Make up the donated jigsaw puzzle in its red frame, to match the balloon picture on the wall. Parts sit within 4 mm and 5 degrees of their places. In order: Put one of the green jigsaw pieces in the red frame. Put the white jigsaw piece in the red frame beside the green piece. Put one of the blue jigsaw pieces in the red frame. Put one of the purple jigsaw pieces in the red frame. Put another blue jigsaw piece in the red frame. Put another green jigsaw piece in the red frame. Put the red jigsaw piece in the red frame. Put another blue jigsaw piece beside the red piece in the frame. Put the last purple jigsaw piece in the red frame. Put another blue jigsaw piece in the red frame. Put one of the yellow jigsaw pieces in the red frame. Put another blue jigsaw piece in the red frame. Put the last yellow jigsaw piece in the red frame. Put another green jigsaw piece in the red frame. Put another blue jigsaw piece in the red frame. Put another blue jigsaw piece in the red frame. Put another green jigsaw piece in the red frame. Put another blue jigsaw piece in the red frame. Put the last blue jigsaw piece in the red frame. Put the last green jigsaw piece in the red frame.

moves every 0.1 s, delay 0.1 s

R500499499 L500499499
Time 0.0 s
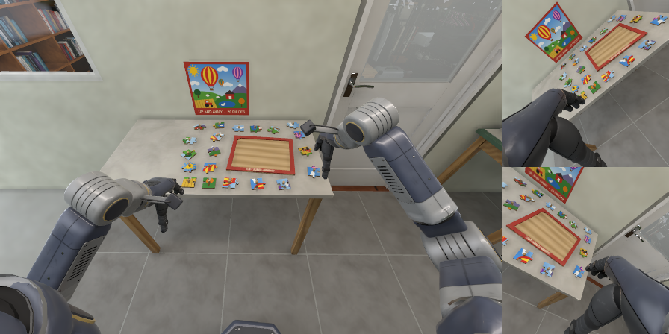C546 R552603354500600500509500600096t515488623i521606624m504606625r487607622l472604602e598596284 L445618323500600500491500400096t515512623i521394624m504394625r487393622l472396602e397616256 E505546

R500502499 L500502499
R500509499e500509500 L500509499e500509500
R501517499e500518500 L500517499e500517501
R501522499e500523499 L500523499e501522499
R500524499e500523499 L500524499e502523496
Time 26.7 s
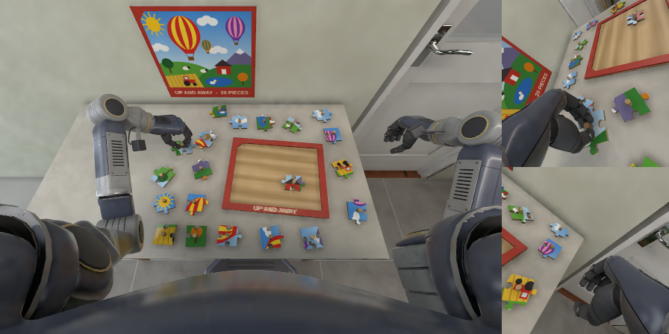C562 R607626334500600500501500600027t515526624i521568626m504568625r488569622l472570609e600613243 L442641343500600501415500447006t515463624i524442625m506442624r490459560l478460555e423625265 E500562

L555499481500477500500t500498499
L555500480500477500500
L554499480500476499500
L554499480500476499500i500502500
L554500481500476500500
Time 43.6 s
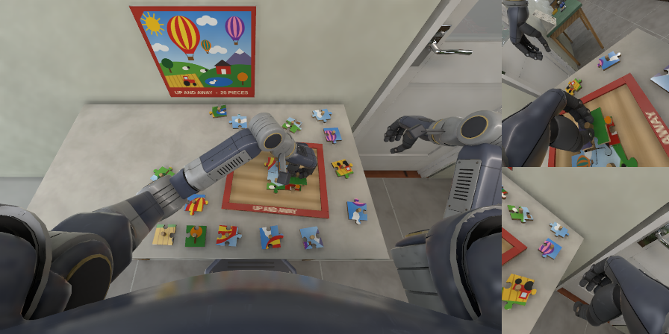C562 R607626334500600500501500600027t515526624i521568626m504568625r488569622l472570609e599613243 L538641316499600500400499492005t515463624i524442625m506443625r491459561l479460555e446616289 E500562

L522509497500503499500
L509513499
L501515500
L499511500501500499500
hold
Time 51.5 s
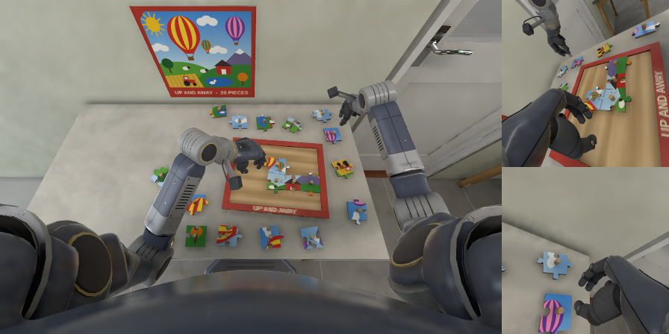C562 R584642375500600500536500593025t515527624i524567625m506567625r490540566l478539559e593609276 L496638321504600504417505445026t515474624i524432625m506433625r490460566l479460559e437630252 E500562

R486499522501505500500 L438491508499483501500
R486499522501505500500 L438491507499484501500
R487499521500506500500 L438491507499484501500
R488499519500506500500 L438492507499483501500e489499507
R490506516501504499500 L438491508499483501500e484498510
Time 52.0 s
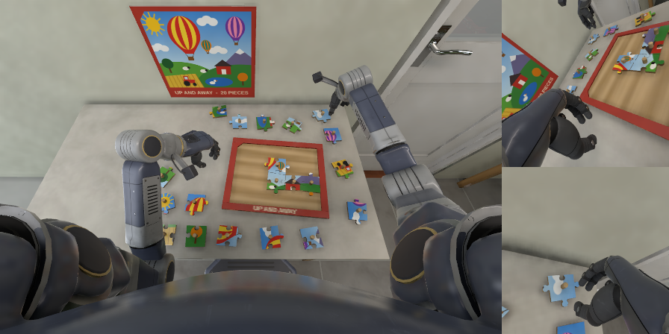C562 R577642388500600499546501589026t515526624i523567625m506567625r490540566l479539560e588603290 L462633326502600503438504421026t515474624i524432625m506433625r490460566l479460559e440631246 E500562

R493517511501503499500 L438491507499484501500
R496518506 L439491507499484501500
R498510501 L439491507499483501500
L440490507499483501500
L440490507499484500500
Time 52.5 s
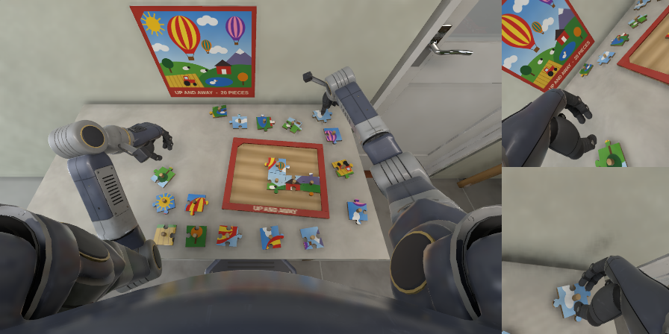C563 R574649394500600500551500586026t515526624i523567625m506567625r490540566l479539560e583601294 L427628330500600502467502406026t515474624i524432625m506433625r490460566l479460559e431629252 E500562

L441493507499484500500
L445496507500485501500
L455498505500488501500e481492505
L469499503500491501500
L483499501500495501500
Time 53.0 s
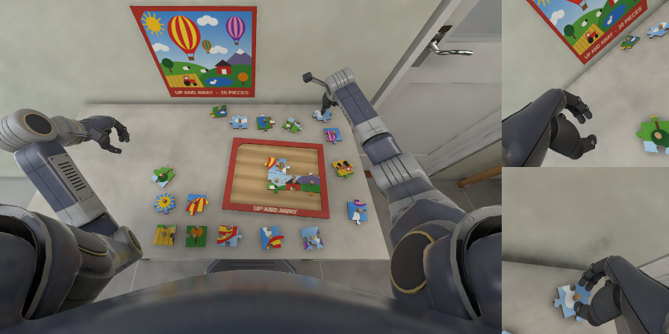C563 R574649393500600500550500586026t515526624i523567625m506567625r490540566l479539560e583602294 L397625334500600500495500400026t515474624i524432625m506433625r490460566l479460559e419624257 E500562

L494499500500498500500
L499499499
hold
hold
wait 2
L502500499
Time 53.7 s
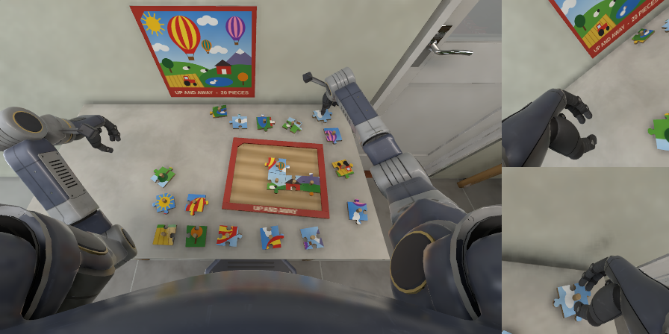C563 R574649393500600500550500586026t515526624i523567625m506567625r490540566l479539560e583602294 L392625335500600500500500400026t515474624i524432625m506433625r490460566l479460559e417624258 E500562

hold
hold
hold
R501505499t500508500i500493500m500492500
R501511498t500502500i500499500m500499500
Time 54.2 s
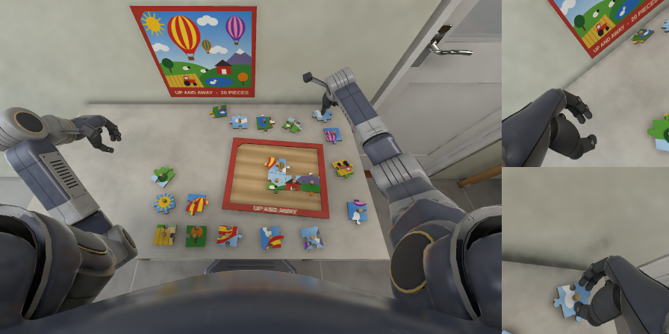C563 R574649393500600500550500586026t515526624i523567625m506567625r490540566l479539560e583602294 L393625335500600500499500400026t515474624i524432625m506433625r490460566l479460559e417624258 E500562

R501512498t501505499i500499500m500498499r500500498l500500498
R500508499t500504500i500496500m500495500r500500499l500500499
R500504499t500503500i500496500m500496500r500499500l500499500
Rt500502500i500495500m500496500r500500501l500500501
Rt500503500i500495500m500496500
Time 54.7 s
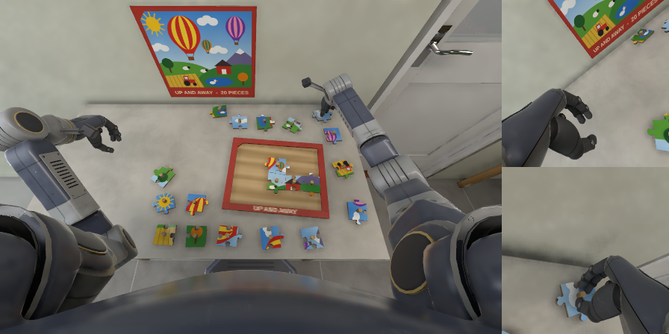C563 R574654393500600500550500586012t515533624i524561625m506560625r490540565l479539559e582603294 L393625335500600500499500400026t515474624i524432625m506433625r490460566l479460559e417624258 E500562

hold
Rt500503500
Rt500502499i500498499m500499499r500500499l500500499
Rt500503499m500499499r500500497l500500498
R500498499t500504499i500498499m500498499l501500497
R500491499r500500497
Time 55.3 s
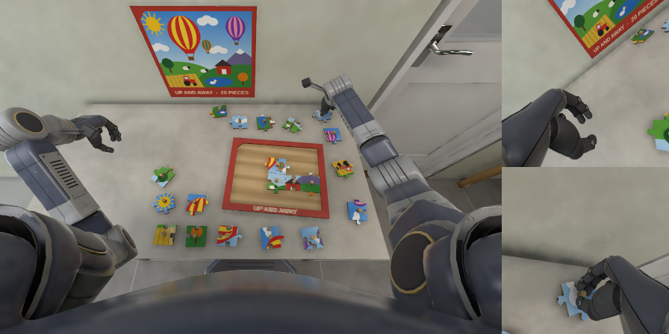C563 R574654393500600500550500586006t515536624i524556625m506557625r490540565l478539559e582603294 L393625335500600500499500400026t515474624i524432625m506433625r490460566l479460559e417624258 E500562

R499482497l501501498
R495477489500495500500r500501498e510498495
R489476479500488500500i499498500l500501499e515504486
R482480467500481500500l500500499e516512476
R477485457499476501500
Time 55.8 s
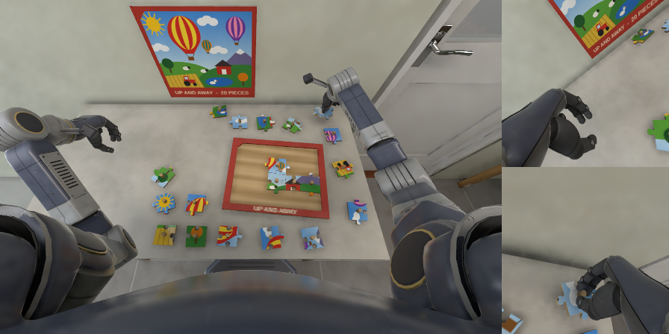C563 R572644389501600500543499590005t515536624i524556625m506556625r490541561l479540556e586603290 L393625335500600500499500400026t515474624i524432625m506433625r490460566l479460559e417624258 E500562

R473492451499473501500
R471498448499470500500
R470501447499469500500e506516462
R470501447499470500500e504513464
R470501447499470500500e501512466
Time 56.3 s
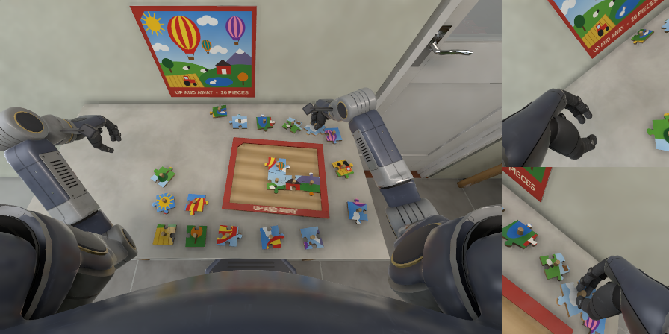C562 R557640363500600500492500600005t515536624i524556626m506556625r490541561l479540555e592614270 L392625335500600500499500400026t515474624i524432625m506433625r490460566l479460559e417624258 E500562

R470501448499470501500e499510469
R472502451499471501500e498508472
R474504455499474500500e497506476
R480507465499480500500e497505482
R487510477499487501500
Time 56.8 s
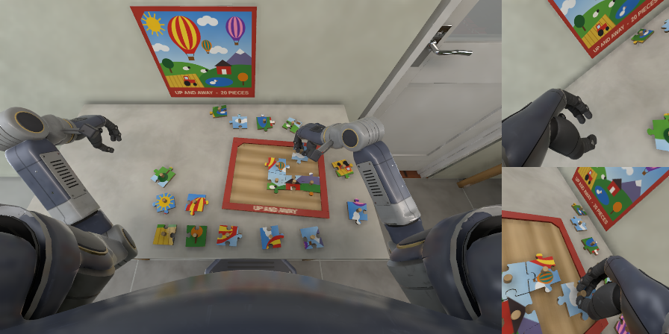C562 R541641336501600501442500581005t515536624i524556625m506556625r490541561l479540555e590620252 L393625335500600500499500400026t515474624i524432625m506433625r490460566l479460559e417624258 E500562

R494514488499493501500
R499516496
R501512499
hold
R500501499
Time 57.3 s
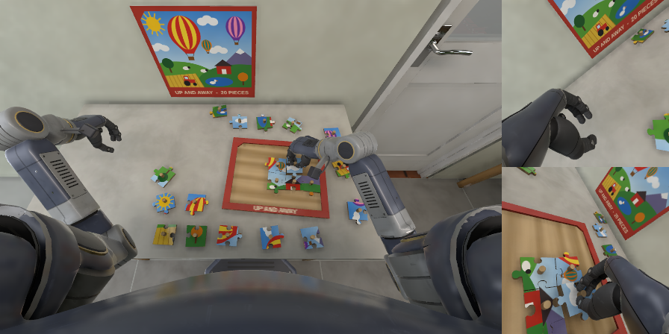C562 R538648330500600500432500573005t515536624i524556625m506556625r490541561l479540555e588622246 L393625335500600500499500400026t515474624i524432625m506433625r490460566l479460559e417624258 E500562

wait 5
R501499499
hold
hold
hold
R501500498500501502500
R501501498500502503500
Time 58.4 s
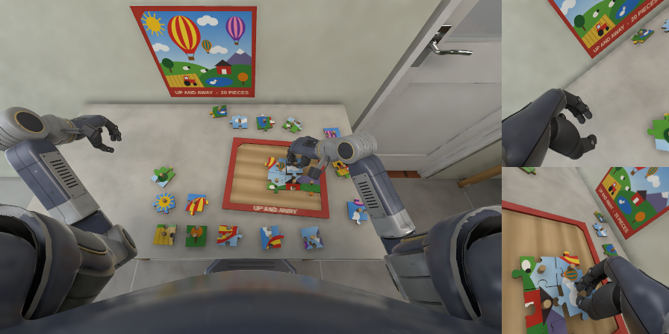C562 R538648330500600500432500573005t515536624i524556625m506556625r490541561l479540555e588622246 L393625335500600500499500400026t515474624i524432625m506433625r490460566l479460559e417624258 E500562

R501502498500501502500
R501503499500500501500
R501505499
R500506499
R500505499
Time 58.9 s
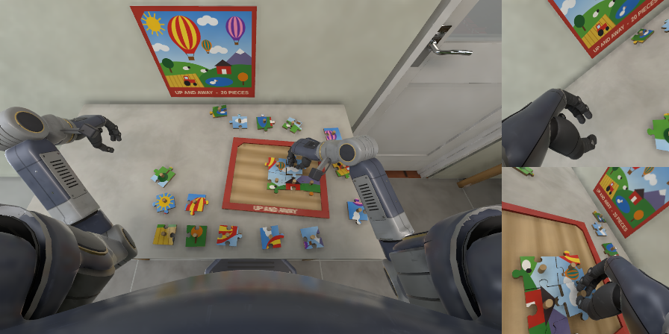C562 R538650330496600500433498574005t515536624i524556625m506556625r490541561l479540555e586623244 L393625335500600500499500400026t515474624i524432625m506433625r490460566l479460559e417624258 E500562

R500504499
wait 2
Rt501502499m500499500
R501499499t500501500i500499500
Rt500499500i500501500m500501500
Rt500498500i500502500m500502500
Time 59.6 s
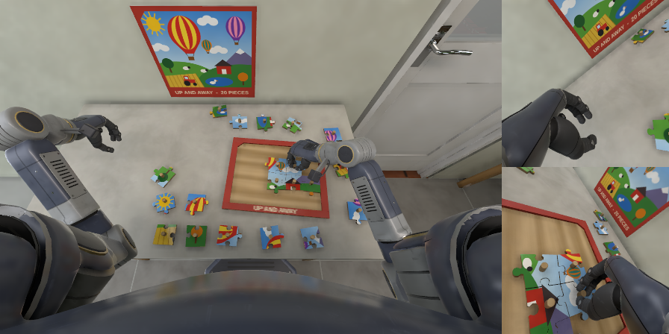C562 R538652330496600500433498574006t515536624i524556626m506556625r490541561l479540555e586623243 L393625335500600500499500400026t515474624i524432625m506433625r490460566l479460559e417624258 E500562

R500498499t500497500i500504500m500504500
R500495499t500496500i500505500m500505500
R500489499t500492500i500509500m500509500r500500502l500500502
R500483501r500499503l500499503
R501480509r500499503
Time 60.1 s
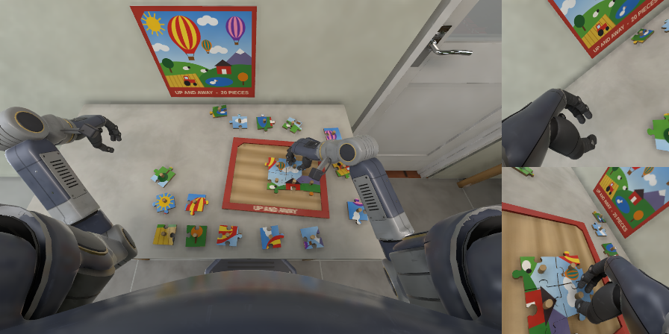C562 R538648330496600500433498574020t515529624i524564626m506564625r490541562l479540556e586623244 L393625335500600500499500400026t515474624i524432625m506433625r490460566l479460559e417624258 E500562

R502482518r500500502l500499502
R503490529500501499500r500500502l500500502
R503497539e513483540
R503499546500501499500e511480543
R504499549501502499500e505480543
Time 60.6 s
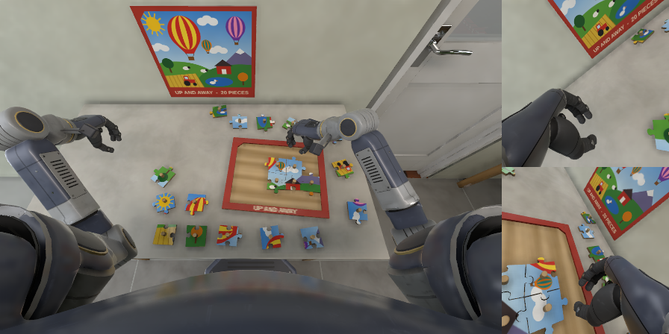C562 R539642345498600499434499575026t515526624i524567626m506567625r490540566l478539559e593616261 L393625335500600500499500400026t515474624i524432625m506433625r490460566l479460559e417624258 E500562

R504499549e500480540
R504500548e496480538
R504505546501502499500e492482535
R504510542e489486530
R504514531e489491521
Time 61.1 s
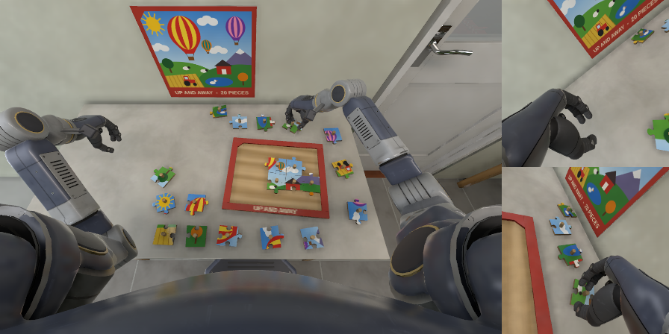C563 R541644372499600499436500577026t515526624i524567626m506567625r490540566l478539560e592605283 L393625335500600500499500400026t515474624i524432625m506433625r490460566l479460559e417624258 E500562

R503515519
R503509509502501499500
hold
hold
R501500498500500500500
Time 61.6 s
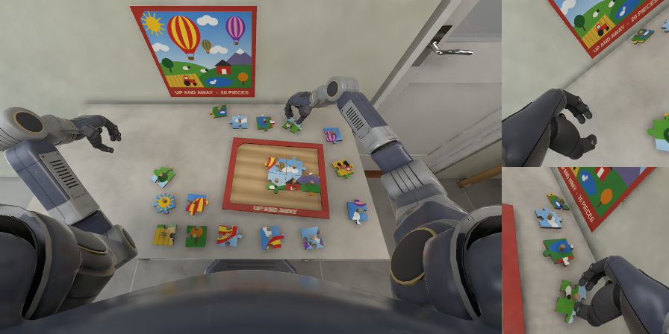C563 R542648380500600500436500577026t515526624i524567626m506567625r490540566l478539560e589602290 L393625335500600500499500400026t515474624i524432625m506433625r490460566l479460559e417624258 E500562

R500501499t500503500i500495500m500496500
R500506499t500511500i500489500m500489500
R500511499t500503499i500498499m500498499l501500499
R501511499t500501501i500497500m500498500l501500500
R501508499t500502500i500496500m500496500
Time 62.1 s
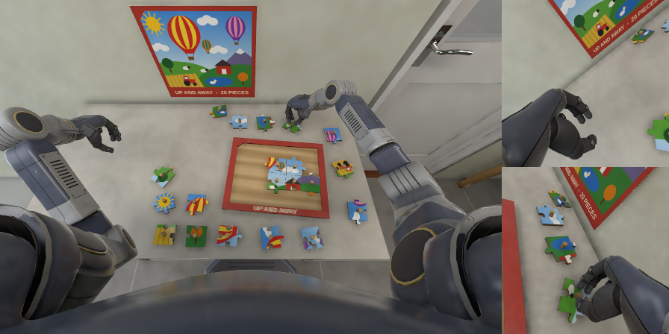C563 R542652380500600500436500577014t515532624i524561625m506561625r490540566l479539559e588603289 L393625335500600500499500400026t515474624i524432625m506433625r490460566l479460559e417624258 E500562

R500504499t500502500i500496500m500496500
Rt500505500i500496500m500496500
Rt500502499i500498499m500499499
Rt500504499i499497499m500499499r500500498l500500498
Ri499497499m500498499r500500497
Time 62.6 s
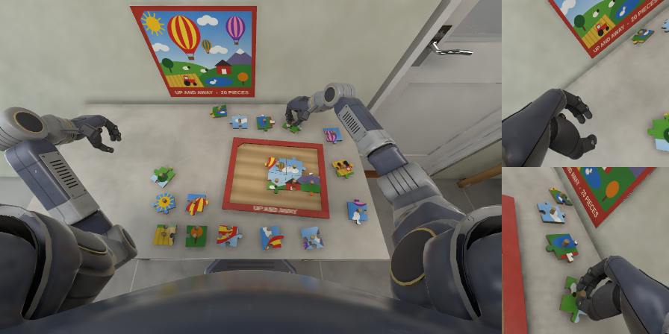C563 R542653380500600500436500577007t515535624i524556625m506557625r490540566l479539559e587604289 L393625335500600500499500400026t515474624i524432625m506433625r490460566l479460559e417624258 E500562

Rl500500497
Rr500500497
R501498499r500501498l500501498
R501491499t501503499
R499482497r500501499
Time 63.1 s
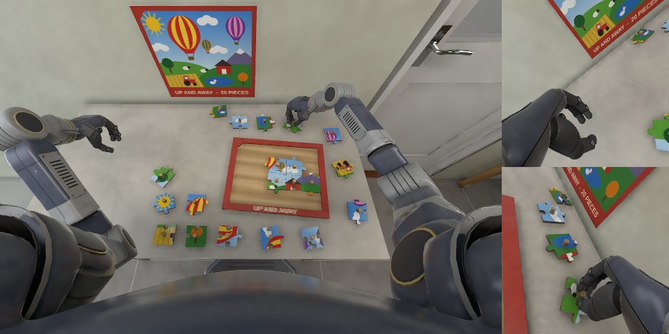C563 R542653380500600500436500577006t514535624i523556625m506556624r490540562l479540556e587604289 L393625335500600500499500400026t515474624i524432625m506433625r490460566l479460559e417624258 E500562

R495477489500498500500
R490476480500496500500
R483480468500493500500e509502490
R477485458499491500500
R474492452499490500500
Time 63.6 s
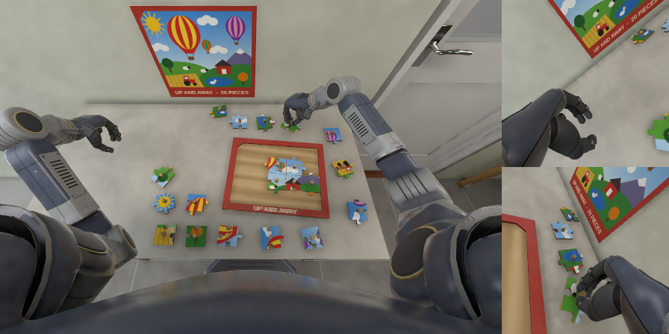C563 R536642369500600500430500572006t515535624i523556625m506556624r490541561l479540555e591604286 L393625335500600500499500400026t515474624i524432625m506433625r490460566l479460559e417624258 E500562

R472498450500489500500
R471500449500488500500e499513481
R471500449499488500500e499511483
R472500449499489500500e497511484
R473500449499489500500
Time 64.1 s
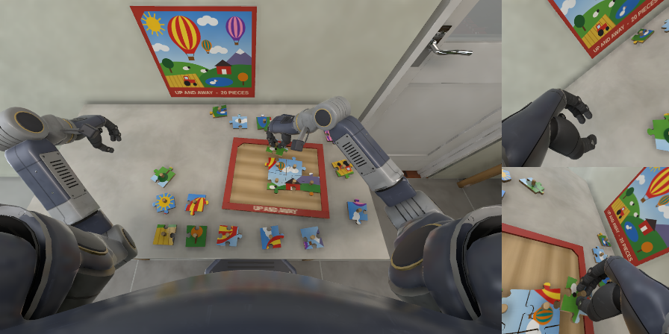C562 R520640342500600501417500555006t515535624i523556625m506556624r490541561l479540555e592611275 L393625335500600500499500400026t515474624i524432625m506433625r490460566l479460559e417624258 E500562

R474501452499489501500
R476504457499490500500
R482507468500493500500
R489509479500495500500
R495513489
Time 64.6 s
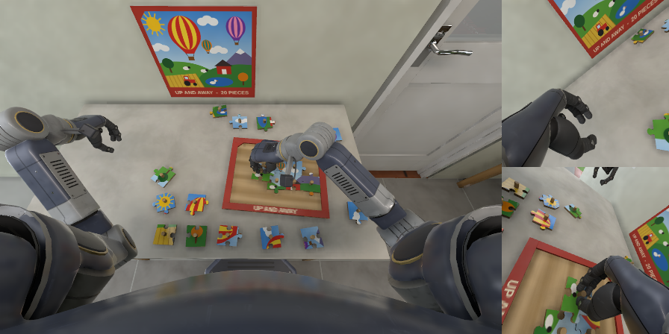C562 R507643320500600501409500541006t515535624i523556625m506556624r490541561l479540555e588618266 L393625335500600500499500400026t515474624i524432625m506433625r490460566l479460559e417624258 E500562

R499516496
R501511499
R501504499
hold
hold
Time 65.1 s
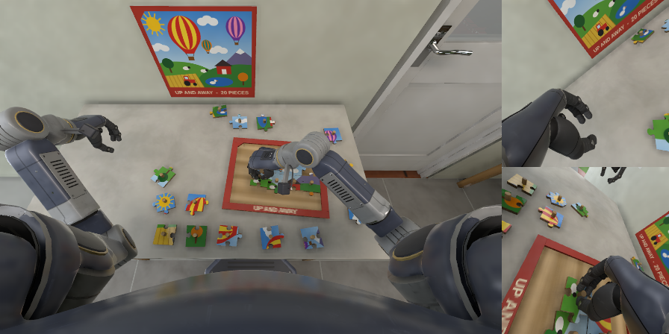C562 R507648318500600500408500539006t515535624i523556625m506556624r490541561l479540555e587620262 L393625335500600500499500400026t515474624i524432625m506433625r490460566l479460559e417624258 E500562

R500500499500499502500
R500501498500499503500e503499497
R500502498
R501503499500500501500 L501499499
R500504499
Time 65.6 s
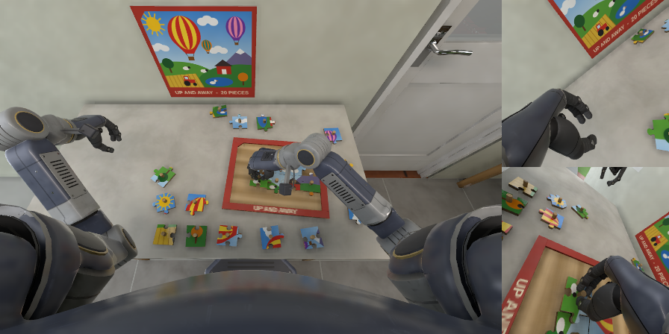C562 R506649318497600500408498538006t515535624i523556625m506556624r490541561l479540555e588620261 L393625335500600500499500400026t515474624i524432625m506433625r490460566l479460559e417624258 E500562

R500506499
R501506499
R502504500
hold
hold
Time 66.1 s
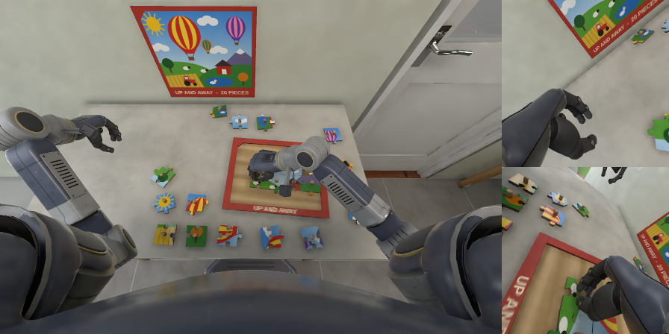C562 R506652318497600500408497538006t515535624i523556625m506556624r490541561l479540555e587620259 L393625335500600500499500400026t515474624i524432625m506433625r490460566l479460559e417624258 E500562

hold
R500499499t500501500i500499500
Rt500501500i500499500m500499500
Rt500498500i500501500m500502500
R501499499t500497500i500503500m500503500
R501497499t500496500i500505500m500505500
R500495499t500493500i500510500m500509500r500500501l500500501
R500489499m500508501r500500502l500499502
R500483498500499500500i500506500l500499503
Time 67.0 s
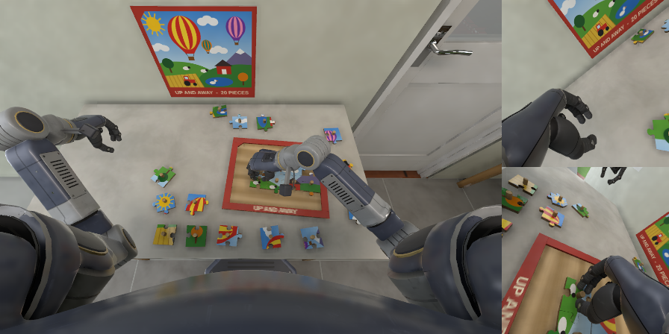C562 R506651318497600500408497538016t515530624i524562626m506562624r490541561l479540555e587620260 L393625335500600500499500400026t515474624i524432625m506433625r490460566l479460559e417624258 E500562

R496481491500495500500r500500502
R491482481500490500500m500501500r499500502l500500502
R486489471500484499500
R481496462500479499500r500500502
R477499457500476499500
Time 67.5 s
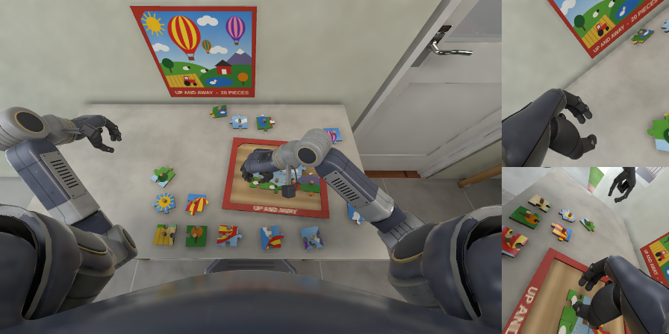C562 R502642311498600500403498524026t515527624i524567626m506567625r490541564l478539559e588618265 L393625335500600500499500400026t515474624i524432625m506433625r490460566l479460559e417624258 E500562

R476500455500475500500r500499501
R476500454500474500500
R476501453500474499500
R478505457501476499500
R480511461500478500500
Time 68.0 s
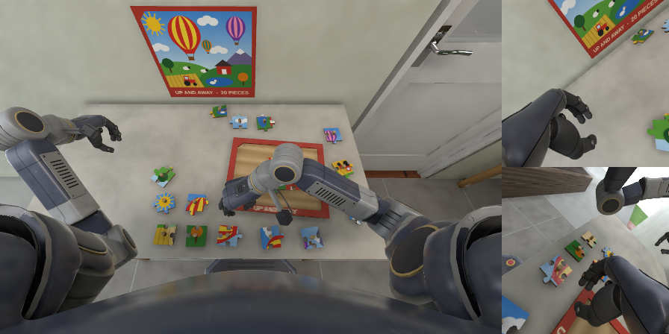C562 R489642286500600500403500476026t515527624i524567626m506567625r490540566l478539559e583617275 L393625335500600500499500400026t515474624i524432625m506433625r490460566l479460559e417624258 E500562

R485514470500484500500
R491513480500490501500
R496508490500495501500
hold
hold
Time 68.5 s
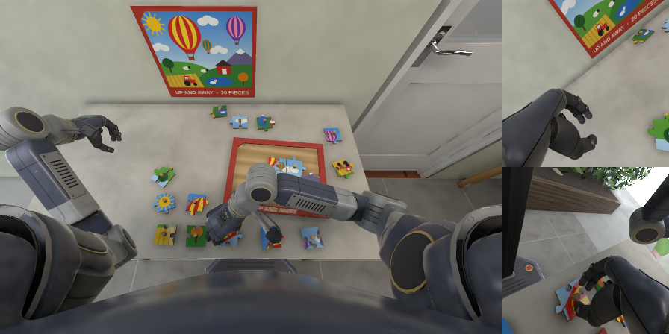C562 R482648272500600500413500450026t515527624i524568626m506567625r490540566l478539559e576618279 L393625335500600500499500400026t515474624i524432625m506433625r490460566l479460559e417624258 E500562

hold
R501506500t500503501i500495500m500496500
R501511500t500510501i500489500m500489500
R501511499t501504500i500496500m500497500
R501508499t501505499i500497499m500497499r500500499l501500499
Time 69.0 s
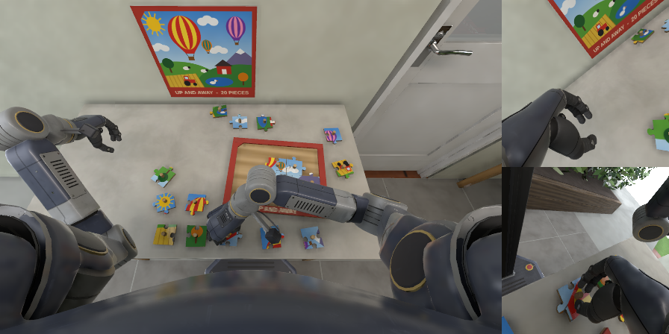C562 R482652272500600500413500451014t515532625i524561626m506561626r490540566l478539559e576618278 L393625335500600500499500400026t515474624i524432625m506433625r490460566l479460559e417624258 E500562

R501504499t500503500i500496500m500496500r500500501l501500500
R500501499t500503500i500497500m500498500r500501500
Rt500503499i500498499m500499499r500501498l500500499
Rt500502500i500499500m500498500r501500500l500500501
R501500499499500500500t500503499i500497500m500498500l500499500
